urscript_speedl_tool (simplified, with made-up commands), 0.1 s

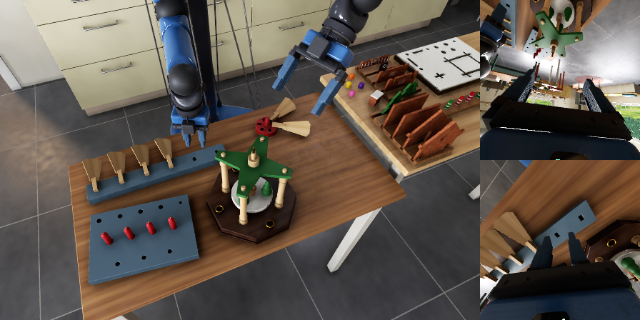R -134 698 607, 1 100 1, 100 -1 -9, 33. L 117 437 500, -50 72 -47, 69 0 -73, 94. Base. Camera 1512, -1 79 61, 100 1 0

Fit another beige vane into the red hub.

right: speedl(in_tool([-0.068, -0.181, 0.017, 0.00, -0.01, -1.05]), a=5)
right: rq_move(165)
left: speedl(in_tool([0.000, 0.000, 0.000, 0.00, 0.00, 0.00]), a=5)
left: rq_move(0)
set_base([0.000, 0.000, 0.00])
